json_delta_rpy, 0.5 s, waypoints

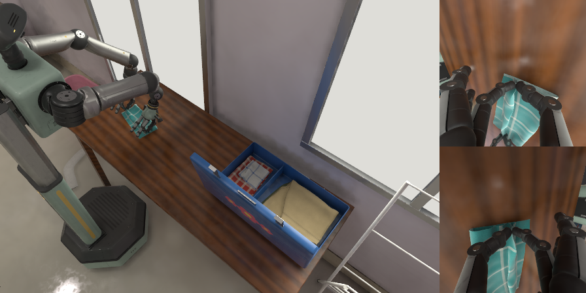R 438 -97 27, -47 2 -88, -88 6 47, 0, tips 0 -11 145, 23 78 145, 0 6 147, -23 87 142. L 472 127 26, -46 -4 -89, 89 -6 -46, 0, tips 0 14 144, 23 -78 145, 0 -3 146, -23 -77 145. Base. Camera -193 -1177 1452, 45 39 -80, 65 -76 0

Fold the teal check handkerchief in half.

{"right": {"position": {"x": -14.8, "y": 2.0, "z": -0.1}, "thumb": {"thumb_x": 0.0, "thumb_y": 14.1, "thumb_z": -6.5}, "index": {"index_x": 0.0, "index_y": 0.8, "index_z": -0.6}, "middle": {"middle_x": 0.0, "middle_y": -21.7, "middle_z": -11.7}, "ring": {"ring_x": 0.0, "ring_y": 1.1, "ring_z": -1.4}}, "left": {"position": {"x": -5.4, "y": 1.0, "z": -0.3}, "rotation": {"roll": -0.1, "pitch": 0.2, "yaw": 0.3}, "thumb": {"thumb_x": 0.0, "thumb_y": -11.2, "thumb_z": -4.5}, "index": {"index_x": 0.0, "index_y": -0.4, "index_z": -0.5}, "middle": {"middle_x": 0.0, "middle_y": 18.0, "middle_z": -10.5}, "ring": {"ring_x": 0.0, "ring_y": -0.5, "ring_z": -0.1}}, "base": {"forward": 0.1, "left": 0.1, "turn_left": 0.0}}
